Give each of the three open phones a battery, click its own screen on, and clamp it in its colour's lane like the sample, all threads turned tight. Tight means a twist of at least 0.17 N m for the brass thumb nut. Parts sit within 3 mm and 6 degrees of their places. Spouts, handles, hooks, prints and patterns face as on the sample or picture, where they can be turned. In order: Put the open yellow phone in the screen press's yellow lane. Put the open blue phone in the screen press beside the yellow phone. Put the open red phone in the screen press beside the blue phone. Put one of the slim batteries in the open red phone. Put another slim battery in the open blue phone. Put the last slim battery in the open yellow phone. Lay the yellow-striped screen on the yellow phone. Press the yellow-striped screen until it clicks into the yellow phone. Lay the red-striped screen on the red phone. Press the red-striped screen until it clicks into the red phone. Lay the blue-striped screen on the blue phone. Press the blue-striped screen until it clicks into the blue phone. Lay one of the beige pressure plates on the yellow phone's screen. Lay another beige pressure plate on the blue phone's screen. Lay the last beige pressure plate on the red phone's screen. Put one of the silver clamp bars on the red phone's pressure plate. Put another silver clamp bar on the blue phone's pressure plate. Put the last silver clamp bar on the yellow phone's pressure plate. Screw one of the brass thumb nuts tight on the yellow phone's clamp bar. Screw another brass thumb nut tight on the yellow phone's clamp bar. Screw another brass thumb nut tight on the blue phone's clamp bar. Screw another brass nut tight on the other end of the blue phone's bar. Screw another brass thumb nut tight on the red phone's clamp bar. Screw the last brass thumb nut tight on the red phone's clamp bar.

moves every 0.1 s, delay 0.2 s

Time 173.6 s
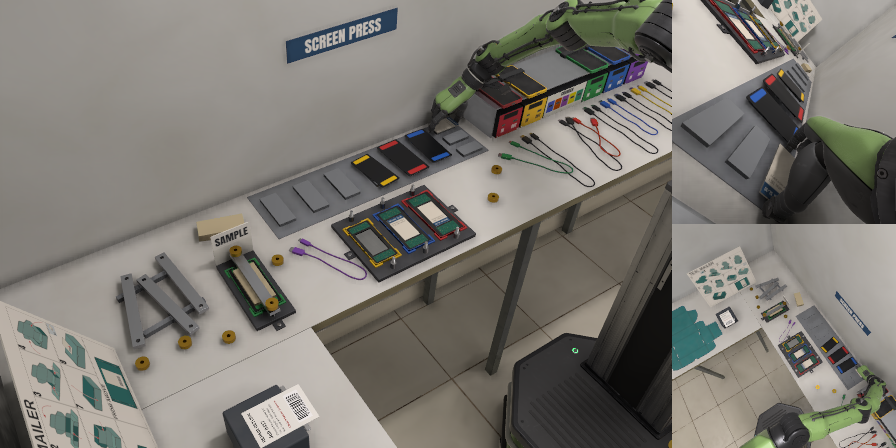C545 R574781628486597522414499449050t515502624i515590625m506544572r490540564e631686589

Ri500494501m500500497r500501497
R500498500
R500493500498499499500
R499488498496498497500
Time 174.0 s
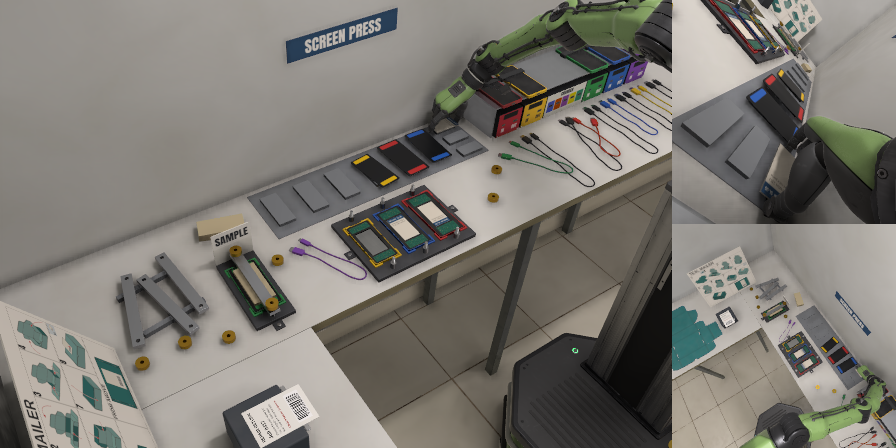C545 R574781628486597521414499449049t515503624i515591625m506544568r490541560e631686589

R499486489495493497500m500500499r500501499
R497486480494488497500
R495489475496485498500
R492491472497484499500
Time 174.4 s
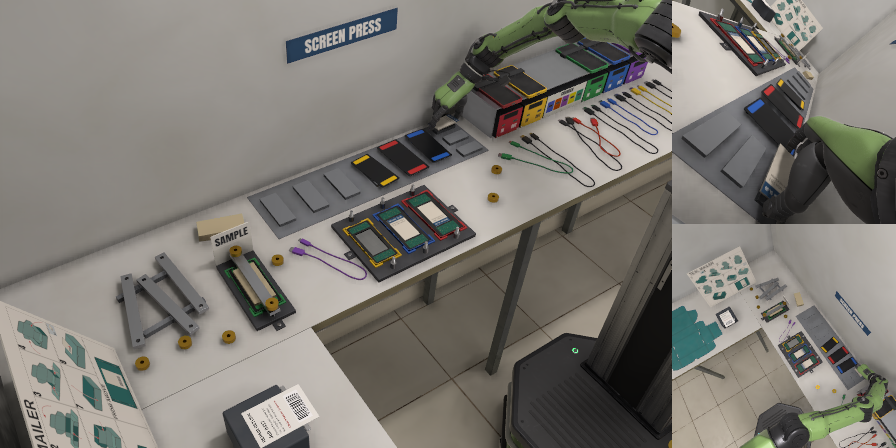C545 R573777625488598515418499443049t515503624i515591626m506544567r490542559e629683591

R491491472498484501500
R490490473499483501500
R490490473499483501500
R489490473499483501500
